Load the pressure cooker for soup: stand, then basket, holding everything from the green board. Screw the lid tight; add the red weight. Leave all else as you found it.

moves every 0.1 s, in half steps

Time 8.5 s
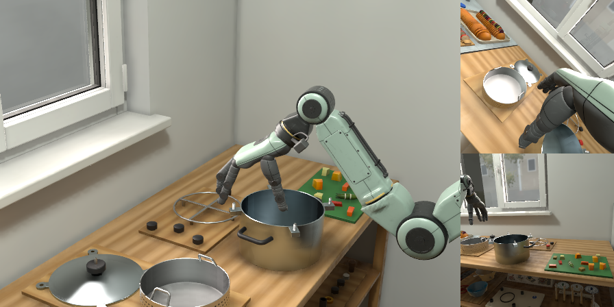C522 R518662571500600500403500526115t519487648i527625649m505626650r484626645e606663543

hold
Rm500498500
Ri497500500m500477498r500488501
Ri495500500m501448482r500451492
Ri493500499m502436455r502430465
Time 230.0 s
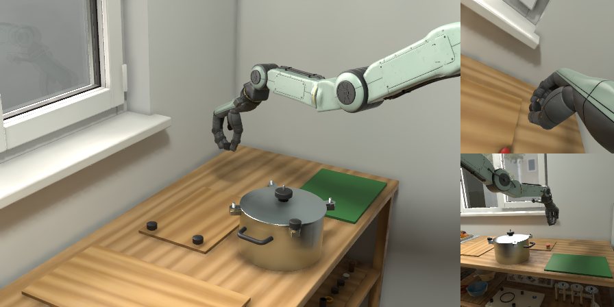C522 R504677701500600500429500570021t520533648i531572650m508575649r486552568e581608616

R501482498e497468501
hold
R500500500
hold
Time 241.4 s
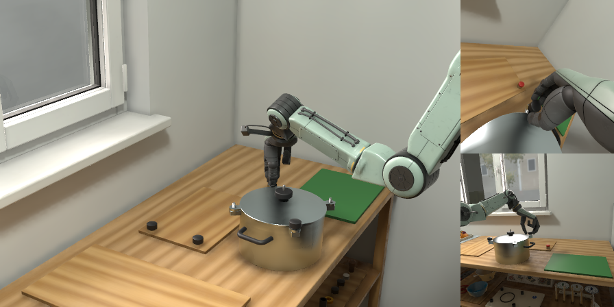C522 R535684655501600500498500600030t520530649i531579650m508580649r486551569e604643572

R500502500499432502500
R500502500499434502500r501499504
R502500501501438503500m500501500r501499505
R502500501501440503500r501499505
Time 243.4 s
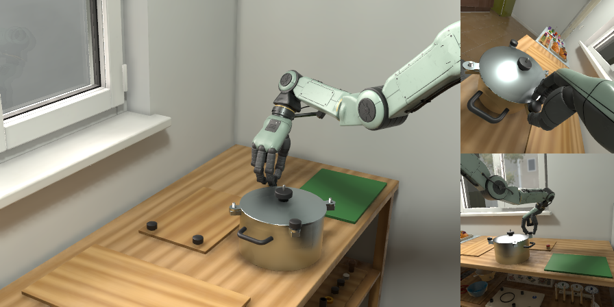C522 R535685656499600500448500415032t520530649i531581650m508582649r487548579e594618611

R500500500501446498500
R500498500501458498500
R500498500498480499500
hold
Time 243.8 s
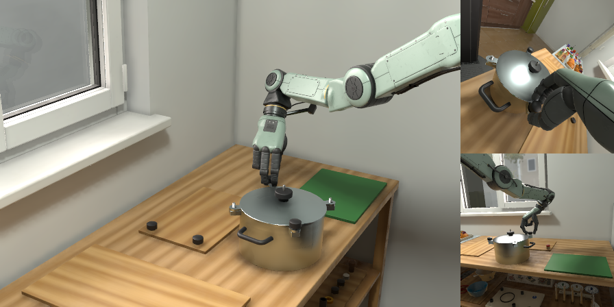C522 R535684656499600499470499405032t520530649i531581650m508582649r487548579e587607618

R502500501500500500500
hold
hold
R498500499501504498500t500503500i500498500m500498500
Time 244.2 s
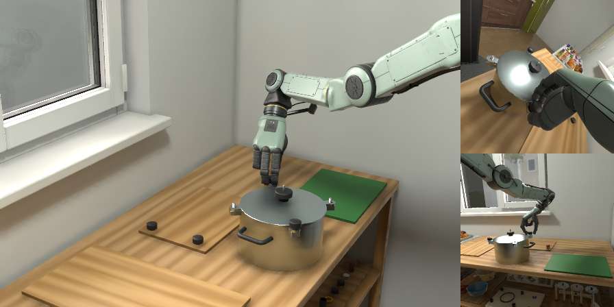C522 R535684656500600500470500405032t520530649i531581650m508582649r487548579e587607618

R498500499501506498500t500505500i500496500m500496500
R500500500500508500500
R502500501500510500500t500504500i500496500m500496500
R501500498500518500500t500499500i500496500m500501500
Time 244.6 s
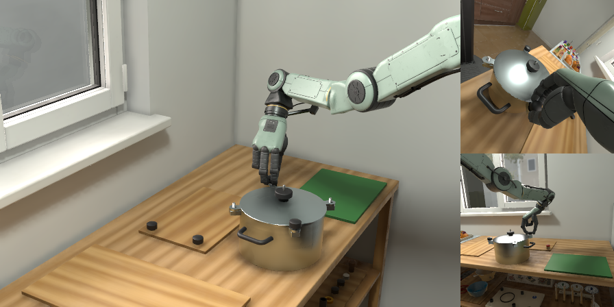C522 R535684656500600500463500407024t520535649i531577650m508578650r487548579e588609617

R500500500500530500500i499496500m500501500
R500500500502546501500t500503499i499500500m500499500
R500500500502558501500t501508498i499499499m500496499r500501498
R500500500500566500500t501511497i499496498m500495498r500500496
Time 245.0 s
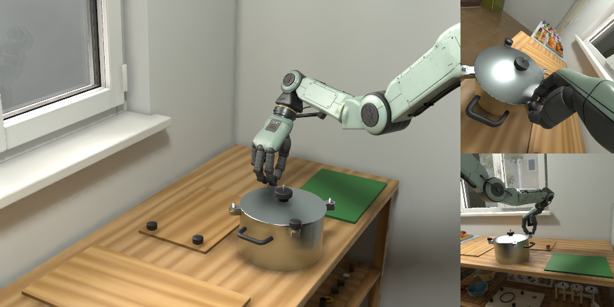C522 R536684656501600500431501427023t520535648i531576650m508578650r487549578e596621610

R500500500499572502500
R500500500501576503500t501508498r500500497
R500500500502576501500m500496499r500500497
R500500500502576501500r500500497
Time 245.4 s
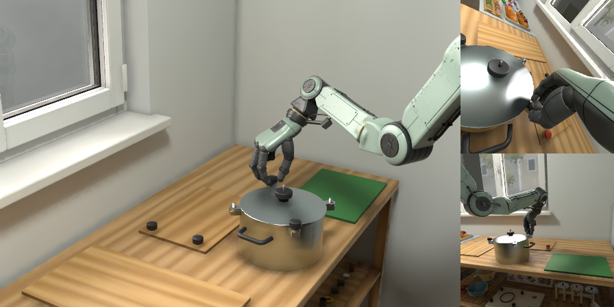C522 R536685656500600500403500477022t520536648i531576649m508578649r487549574e606634596

R500500500500576500500r500500497
R500500500500576500500t500508499r500501497
R500500500502572501500
R500500500502568501500r500501497
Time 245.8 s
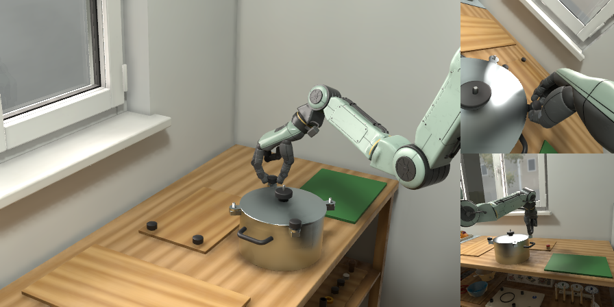C522 R535685655500600500405500533022t520536649i531576649m508578650r487549570e612642581

R500500500500566500500
R499500502500564500500
R499500502502562501500r500502499
R500500500502562501500
